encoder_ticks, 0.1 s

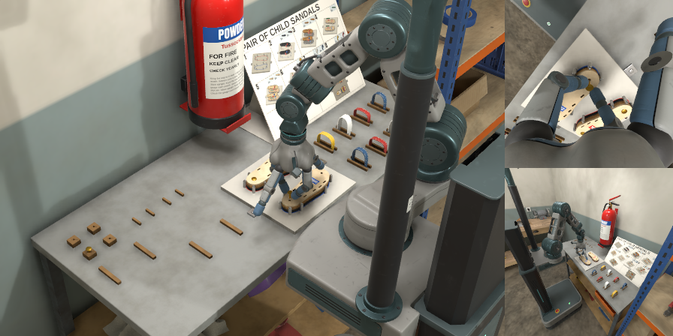R joints 96 -115 22 126 0 32 20, 341 -61 69, 0 0 -100, 100 0 0, 10, tips 0 -14 158, 119 0 143, 0 15 158, -116 0 145. Torso joints 593. Base. Camera -504 1022 1263, 52 -58 -63, -74 -67 0
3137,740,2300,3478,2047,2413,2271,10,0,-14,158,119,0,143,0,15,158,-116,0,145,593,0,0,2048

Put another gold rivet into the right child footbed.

3134,739,2312,3480,2049,2403,2277,0,0,-12,157,119,0,142,0,11,156,-116,0,145,593,0,0,2048
